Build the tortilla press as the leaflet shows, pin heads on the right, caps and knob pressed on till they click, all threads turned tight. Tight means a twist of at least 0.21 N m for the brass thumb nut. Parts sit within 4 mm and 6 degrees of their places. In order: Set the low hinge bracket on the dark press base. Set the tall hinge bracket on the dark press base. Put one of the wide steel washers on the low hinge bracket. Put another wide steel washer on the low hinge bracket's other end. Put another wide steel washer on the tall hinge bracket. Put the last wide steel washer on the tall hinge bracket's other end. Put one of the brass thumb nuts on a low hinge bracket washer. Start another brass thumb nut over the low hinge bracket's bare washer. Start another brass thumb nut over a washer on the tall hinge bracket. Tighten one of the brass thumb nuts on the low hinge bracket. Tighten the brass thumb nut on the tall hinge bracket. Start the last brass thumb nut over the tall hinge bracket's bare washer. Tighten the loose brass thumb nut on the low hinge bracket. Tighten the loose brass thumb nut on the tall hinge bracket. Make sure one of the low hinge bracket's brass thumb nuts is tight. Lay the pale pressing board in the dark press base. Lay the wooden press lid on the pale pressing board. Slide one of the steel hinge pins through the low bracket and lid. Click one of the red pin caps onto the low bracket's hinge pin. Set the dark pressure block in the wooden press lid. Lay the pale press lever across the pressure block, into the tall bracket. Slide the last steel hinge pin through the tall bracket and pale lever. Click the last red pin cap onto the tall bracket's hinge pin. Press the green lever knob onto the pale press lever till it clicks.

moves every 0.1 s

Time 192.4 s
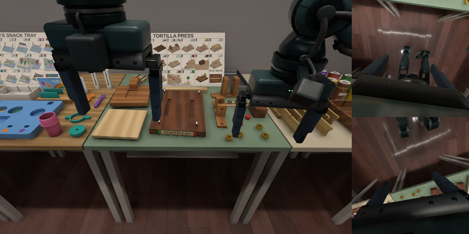C537 R544562316500600500401500515110e608525281 L477541308501600500599499486110e404507300 E508537

hold
R505501497500501500500 L494504500500499500500
R512503492 L486510501500498500500
R524505484500503500500 L472519503500497500500
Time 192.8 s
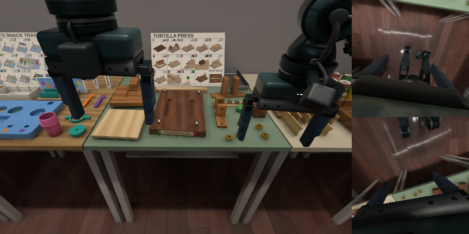C537 R548563313500600500401500516110e611526279 L473545308501600500599499488110e401508299 E508537

R537508476500505500500 L458529504500495501500
R545510471500506500500 L450535504500494501500
R548511468500506500500 L447536504500493501500
R546511470500506499500 L449535504500493501500
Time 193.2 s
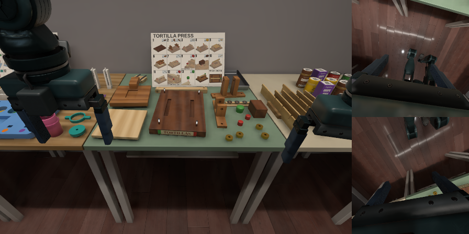C537 R565566302499600500403499524110e625531260 L453558310501600500600499497110e383522289 E508537

R541510473499506499500 L454532504500494501500
R531507480499504500500 L465524503500496501500
R520504487500503500500 L477516502500498501500
R510502494 L488508501500499500500
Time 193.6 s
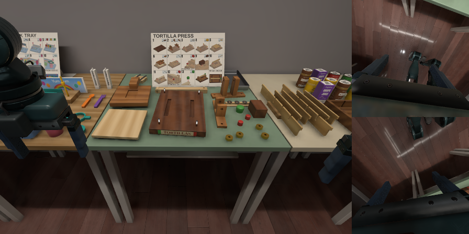C537 R580570292499600501405499531110e632536243 L437570311500600500600500503110e373532277 E508537

R504501498 L496503501500499500500
hold
L500499500
hold
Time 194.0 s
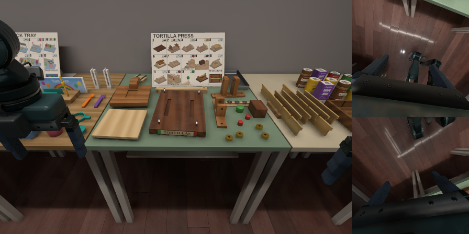C537 R580570292500600500405500531110e632536242 L436570312500600500600500504110e373533276 E508537

R500497500e500494500 L500497500e500493498
R500490500e500487500 L500490500e500487499
R500482500e500480500 L500482500e500481500
R500478500e500476500 L500478500e500477500
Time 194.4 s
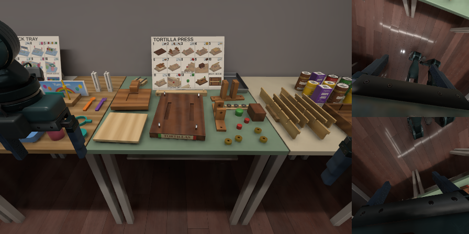C537 R580570292500600500405500531110e632537242 L436570312500600500600500504110e373534276 E508537

R500477500e500476501 L500476500e500476500
R500479500e500478501 L500479500e500478500
R500485500e500484501 L500486500e500485499
R500493500e500494500 L500494500
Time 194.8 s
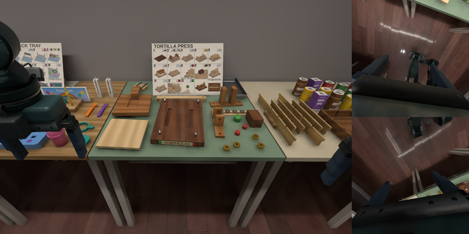C537 R580570292500600500405500531110e632536242 L436570312500600500600500504110e373532276 E508537

Re499499501
hold
hold
R500500500
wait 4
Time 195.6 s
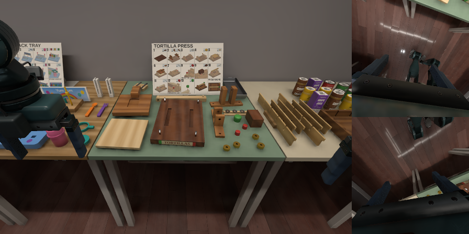C537 R580570292500600500405500531110e632536242 L436570312500600500600500504110e373532275 E508537

B502500500
B509499499
B520498497
B530498495
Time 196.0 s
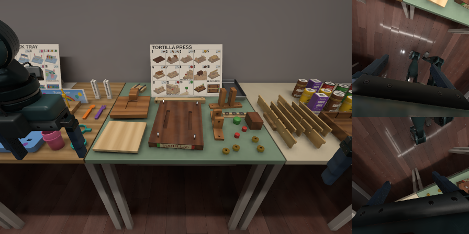C537 R580570292500600501405500531110e631536241 L436570312500600500600500504110e372532274 E508537

B539497494
B547497494
B554496493
B560495492
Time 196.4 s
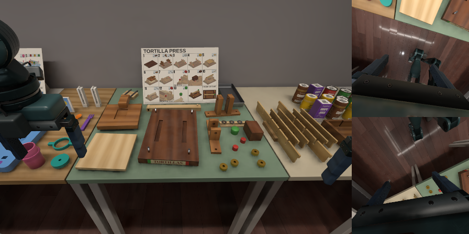C537 R580570292500600500405500531110e631536239 L436570312500600500600500504110e372532272 E508537

B563495491
B565495491
B566495491
B565495491
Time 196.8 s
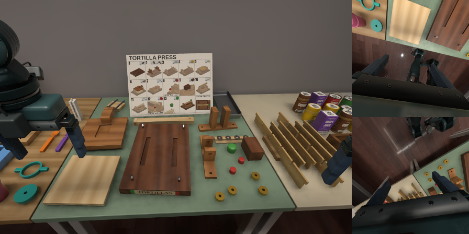C537 R580570292500600500405500531110e631536238 L436570312500600500600500504110e372532271 E508537

B562495491
B558495492
B552496493
B545497494
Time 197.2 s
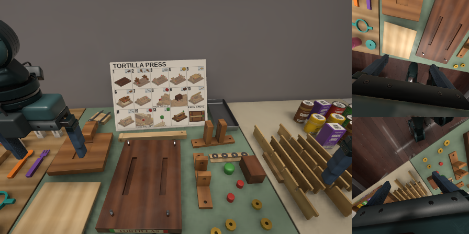C537 R580570292500600500405500531110e632536241 L436570311500600500600500504110e373532275 E508537

B537497494
B528498496
B518499498
B508499499
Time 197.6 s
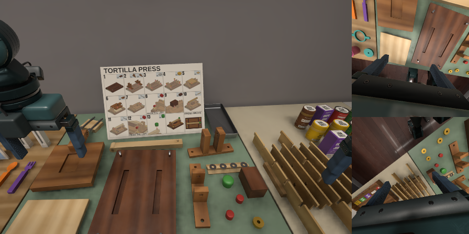C537 R580570292500600500405500531110e632536241 L436570311500600500600500504110e373532275 E508537

hold
hold
hold
hold
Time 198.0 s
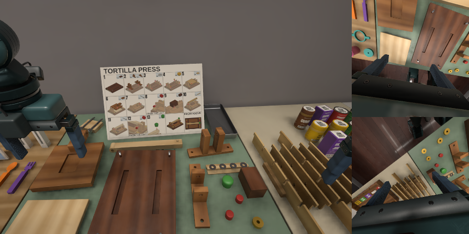C537 R580570292500600500405500531110e632536242 L436570312500600500600500504110e373532275 E508537

hold
hold
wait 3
E496508
E485528
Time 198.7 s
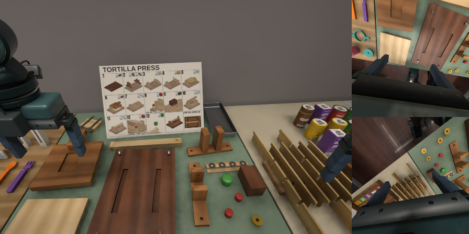C538 R580569293500600500405500530110e632535243 L436569311500600500600500505110e372532274 E507538

E474549
E470557
E477544
hold
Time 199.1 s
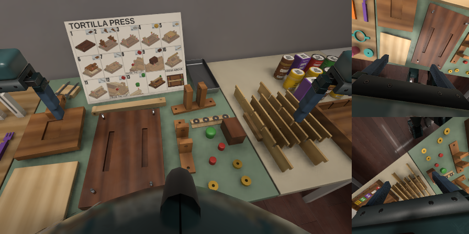C550 R572565304500600500402500519110e629531260 L427565306500600500599500516110e368528262 E501550

hold
hold
hold
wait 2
L509504503500505500486
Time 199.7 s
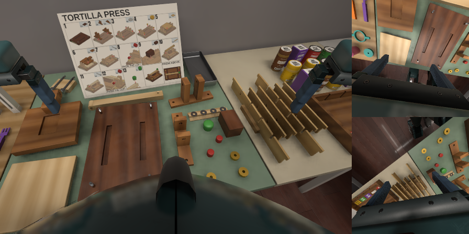C551 R571565305500600500402500518110e629531262 L426565305500600500599500517110e368527261 E500551

L520510507500512500500
L535517512500520500500
L547523516500527500500
L553526517500531500500
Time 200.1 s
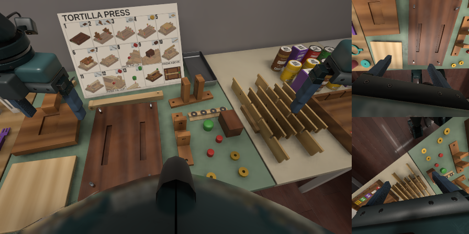C551 R571565305500600500402500518110e629531262 L441572310500600500599500488096e375525276 E500551

L555526518500533500500e536497551
L556526518500533499500e543500549
L556527518500533499500e545506545
L556527518500533499500e547510540
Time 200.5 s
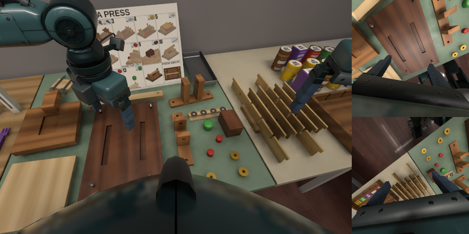C551 R571565305500600500402500518110e629531262 L465584318500600499581500441096e393526298 E500551

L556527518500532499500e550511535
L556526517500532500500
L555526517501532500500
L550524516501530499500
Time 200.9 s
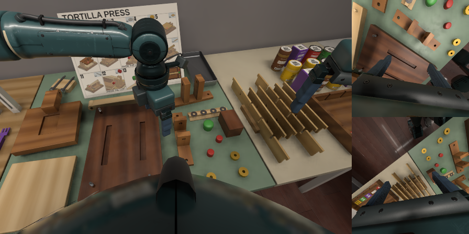C551 R571565305500600500402500518110e629531262 L490595325499600500544500410096e417532311 E500551

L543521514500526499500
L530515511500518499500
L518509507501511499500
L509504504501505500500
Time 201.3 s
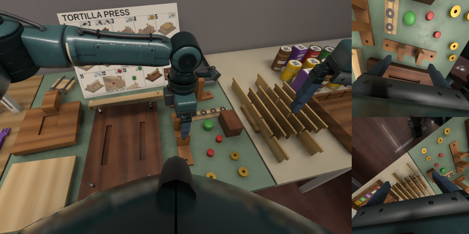C551 R571565305500600500402500518110e629531262 L504602329500600500515500401096e431537315 E500551

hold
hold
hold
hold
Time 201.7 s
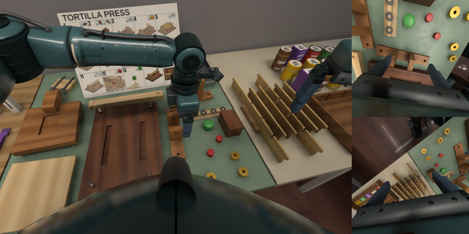C551 R571565305500600500402500518110e629531262 L505603330500600500514500401096e432537315 E500551

hold
hold
L493500505500501499500
L486500510
L485500511
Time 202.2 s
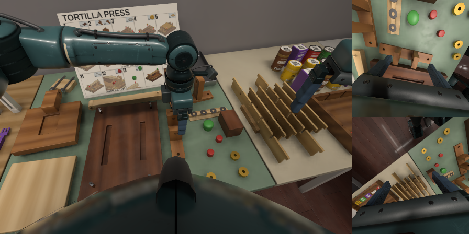C551 R571565305500600500402500518110e629531262 L501603333501600500514500401096e429537315 E500551

L488500509500501500500
L494500505
L498500502
hold
hold
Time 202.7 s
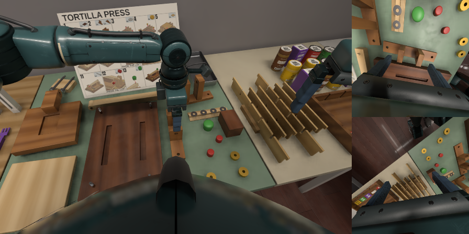C551 R571565305500600500402500518110e629531262 L498603335501600500513500401096e426537314 E500551

hold
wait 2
L501507500e501500500
L501515500
L500520500
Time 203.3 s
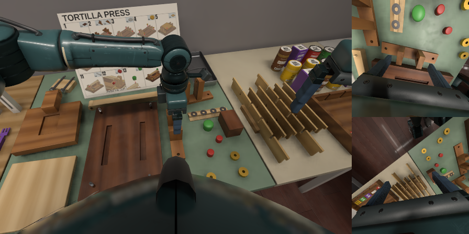C551 R571565305500600500402500518110e629531262 L498606335501600500513500401096e427538314 E500551

L500522500
L500519500
L500514500
L500507500
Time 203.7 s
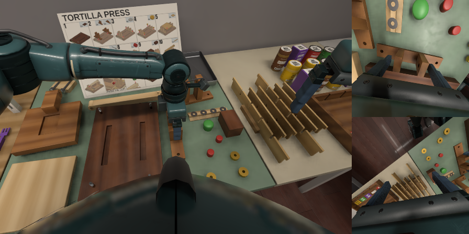C551 R571565305500600500402500518110e629531262 L498614335501600500513500401096e428543314 E500551

hold
hold
L500500500500500499460
L500500500500500499460
L500500500500500500460
